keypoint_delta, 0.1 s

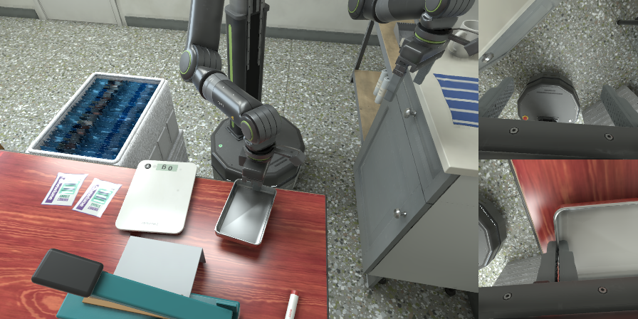R 43 615 439, 1 100 0, -32 0 -95, 2. L 411 447 616, 0 100 0, -82 0 -58, 110. Camera 665, 0 76 65, 100 1 0

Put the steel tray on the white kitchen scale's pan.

R500492501499501495501501503 L500500500500500500500500500
